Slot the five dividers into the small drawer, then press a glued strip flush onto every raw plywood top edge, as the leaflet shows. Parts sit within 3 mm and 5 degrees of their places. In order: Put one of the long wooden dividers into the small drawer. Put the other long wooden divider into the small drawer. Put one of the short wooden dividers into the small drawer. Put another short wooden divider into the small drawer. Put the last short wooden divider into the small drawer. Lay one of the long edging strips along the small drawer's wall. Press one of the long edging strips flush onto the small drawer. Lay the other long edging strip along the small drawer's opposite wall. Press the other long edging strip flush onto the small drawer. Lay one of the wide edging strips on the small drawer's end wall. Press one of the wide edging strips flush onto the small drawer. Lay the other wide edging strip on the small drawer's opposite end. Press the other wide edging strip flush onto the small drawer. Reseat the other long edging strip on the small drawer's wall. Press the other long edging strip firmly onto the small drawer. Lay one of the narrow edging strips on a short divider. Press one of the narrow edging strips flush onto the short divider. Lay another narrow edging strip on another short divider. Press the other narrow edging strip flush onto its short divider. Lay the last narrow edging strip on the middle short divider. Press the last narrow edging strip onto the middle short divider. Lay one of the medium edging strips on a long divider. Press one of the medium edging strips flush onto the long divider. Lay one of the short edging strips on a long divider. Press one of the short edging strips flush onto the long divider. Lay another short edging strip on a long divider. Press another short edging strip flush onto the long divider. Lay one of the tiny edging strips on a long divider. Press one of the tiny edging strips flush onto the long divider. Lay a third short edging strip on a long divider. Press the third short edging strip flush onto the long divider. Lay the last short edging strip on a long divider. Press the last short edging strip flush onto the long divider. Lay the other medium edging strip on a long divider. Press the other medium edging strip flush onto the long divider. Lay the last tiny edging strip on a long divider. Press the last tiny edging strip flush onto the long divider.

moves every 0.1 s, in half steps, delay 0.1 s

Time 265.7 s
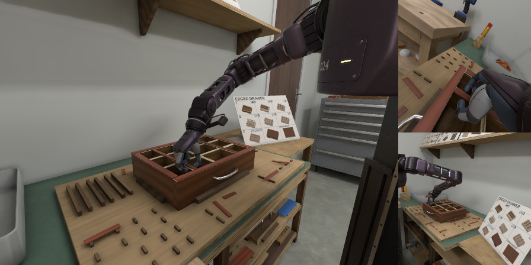C514 R494558369512599487427500432012t515521591i515555592m506537555r491535549l482535544e543486437

R500498497m500500504r500500502l501498503
R500486497t500501500m500500503l501498503
R500474497r500500502
R500470497
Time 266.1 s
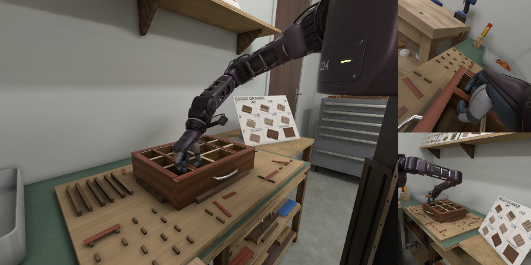C514 R494557368512599487427500432013t514521590i514557592m506537562r491534552l482533548e543485437

R502472499r500500502l500500501e502480506
R502482499l500500501
Rr500500502l500500501
hold
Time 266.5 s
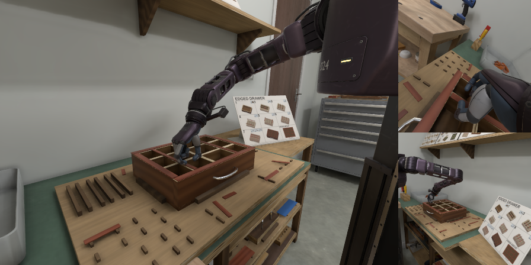C514 R494552369511599487427500432013t514521591i514557592m506537562r491534554l482533549e543482438

hold
hold
R500512497t500497500i500503500
R502524496
R502530496
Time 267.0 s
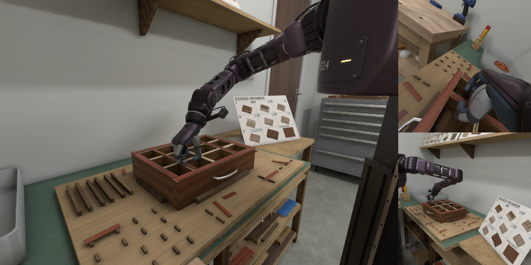C514 R494555368512598487427500432016t514519591i514559592m506537562r491534555l482533550e543483438

R500526497
R500516497
hold
hold
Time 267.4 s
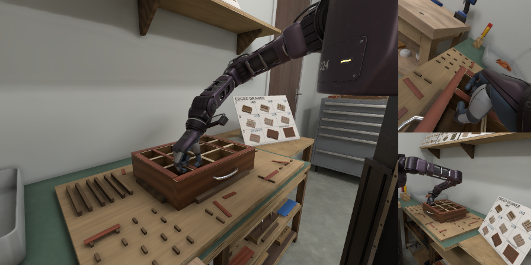C514 R494558368512599487427500432017t514519591i514560592m506537562r491534555l482533550e542485437

Rt500505500i500494500
hold
hold
Rt501502500i501494500
Ri501494500
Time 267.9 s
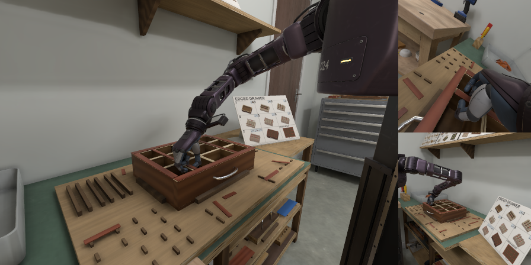C514 R494558368512599487427500432010t514523591i514555592m506537562r491534555l482533550e542485437

Rt501502500i501494500
Rt500503500i501494500
Rt500499499i500498499
Rt500502499i500497498r500500499
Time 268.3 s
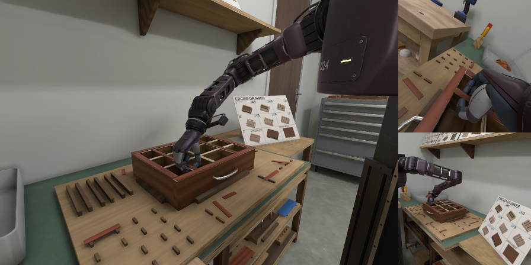C514 R494558368512599487427500432006t515524591i516548593m506537562r491534555l482533550e542485437

Rt500504498i500496497m500500497r500500498l501500498
hold
Rt500505498i501495498r500500498
Rm500500497r500500498l501500498
Rr500500498
Rm500500497r500500498l500500498
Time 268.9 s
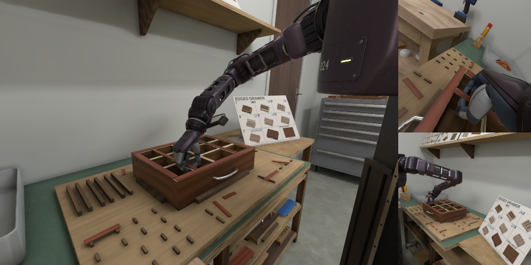C514 R494558368512599487427500432005t515525590i515548592m506537559r491534553l483533548e542485437

Rm500500497r500500498l500500498
Rr500500498
Rm500501498r500501498l500501499
Rl500501499
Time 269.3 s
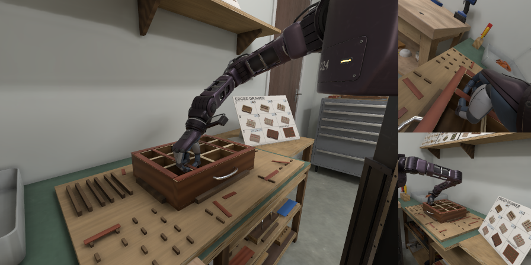C514 R494558368511599487427500432005t515525590i515549592m506537554r492534550l482533545e542485437

hold
Rr500501499l500501499
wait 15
Ri501494497
hold
hold
hold
hold
hold
hold
hold
hold
hold
hold
hold
hold
hold
Rt501503499i501496498
Rt500501500i500498500
Rt500499500i500501500
Rt500496500i500503500
Rt499495500i499505499
Rt499494500i499509499m500499504r500499502l500499503
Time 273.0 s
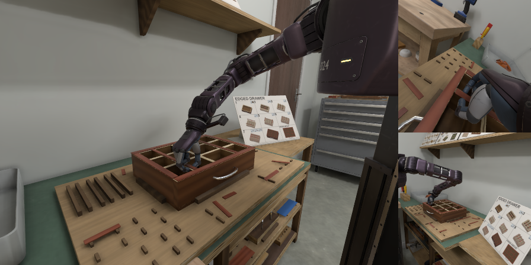C514 R494558368512599487427500432007t515524591i515550593m506538554r492535548l482534544e542485437

Rt499499500i499507500m500499506r500498503
Rt500501500i500504500m500499506r500497503
R502498499m499500504r500499504
R502486499i500499500m499500503r500501503l500500501
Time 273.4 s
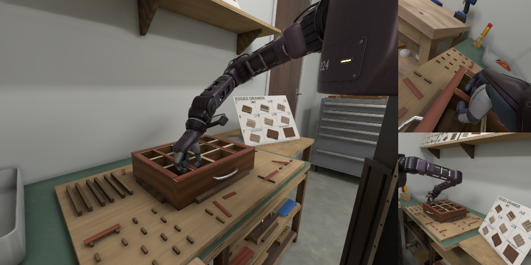C514 R494558368512599487427500432014t514520591i514558592m506536560r492533552l482533547e542485437

R499474498r500501503l500500501
R499470498m500500501l500500501
R502474499l501500501
R502482499r500500501l501500501
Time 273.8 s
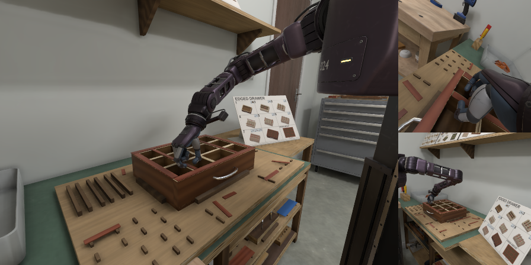C514 R494554368512599487427500432013t514521591i514557592m505536562r492534555l481533548e543483438

Rl501499502
Rl500500501
Rl500500501
Rl500500501
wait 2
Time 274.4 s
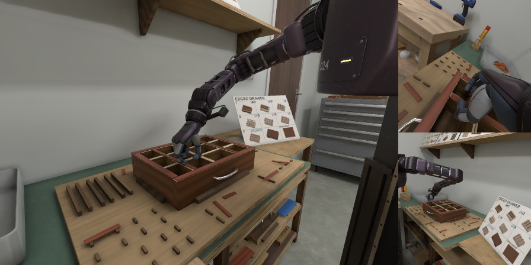C514 R494552368511599487427500432013t514521591i514557592m505536562r492534556l482533550e543482438

R486500512
R468500530
R445500554502502499500
R433502568
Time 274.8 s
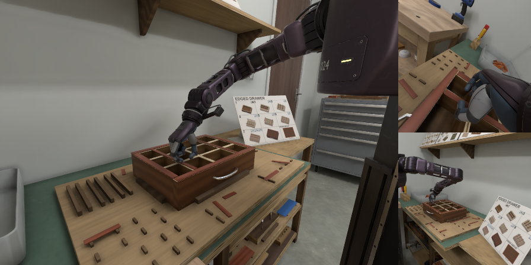C514 R490552373512598487427500432013t514521591i514557592m505536562r492534556l482533550e543481438

R438506564500502500500
R453514548
R477522526
R493524507
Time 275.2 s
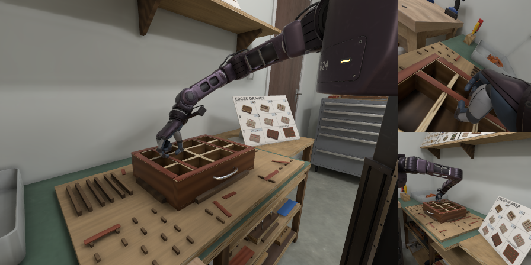C514 R478555385512598487426500433013t514521591i514557592m505536562r492534556l482533550e540482437

R502518499
hold
hold
Rt501505500i501495500
hold
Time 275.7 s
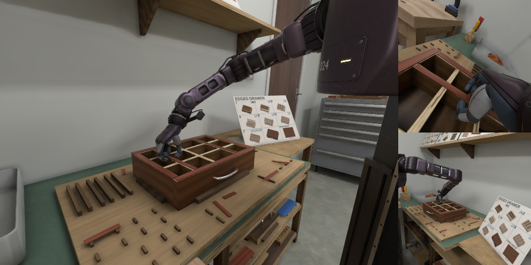C514 R479557385512598487426500433013t514521591i514557592m505536562r492534556l482533550e540483436

Rt500505500i500494500
Ri500494500
Ri501494500
Rt500501500i501494500
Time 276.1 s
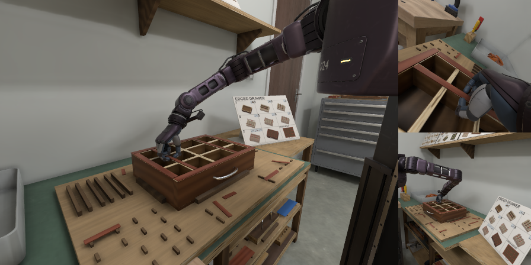C514 R479557385512598487426500433005t515526591i515551592m505536562r492534556l482533550e540483436

Rt501501498i501496497
Rt501512493i502488491m500500498r500500498l500500498
Rt503520487i504482485m500500497
Rt503522486i504480483r500500497l501500498
Rt502517491i502484488
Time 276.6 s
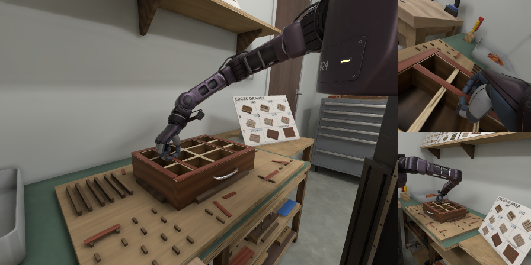C514 R478557385512598487426500433002t515527590i516548592m505536560r492534554l482533548e540483436

Rt501506497i501494496m500500501r500500501l500500501
Rt500498500i500501500
Rt500496500i500503500
Rt500494500i500505500m500500501
Rt499492502i499510500m500500501
Rt500497501i499507500m500500502r500500501l500500501
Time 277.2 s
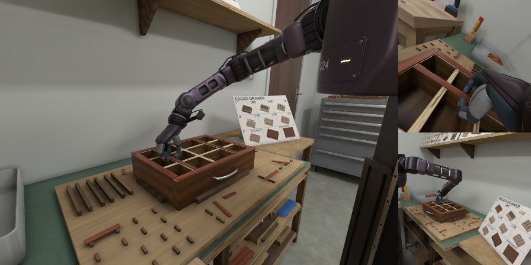C514 R479557385512598487426500433008t515523590i516552592m505536561r492534555l482533549e540483436

hold
R500498497t500502499i499501499
R500488497i499500500
R500478497
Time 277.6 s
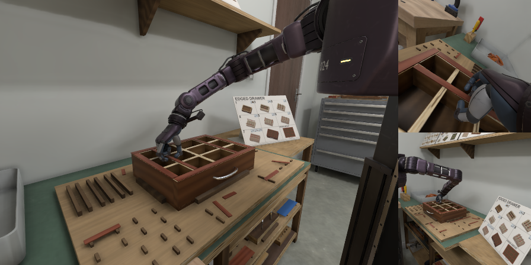C514 R479557385512598487426500433013t515521591i515558591m505536562r492534555l482533550e540483436

R502474499
R502476499e505482507
hold
R500494497
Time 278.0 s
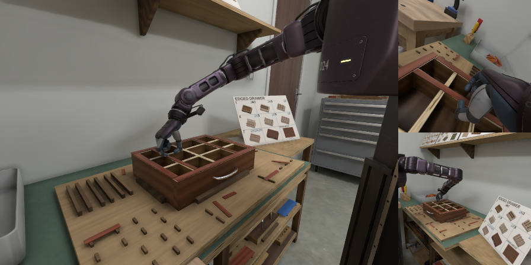C514 R479553385512598487426500433013t515522590i514558592m505536562r492534555l482533550e541480437

hold
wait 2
R509500506
R515502511
R518506514
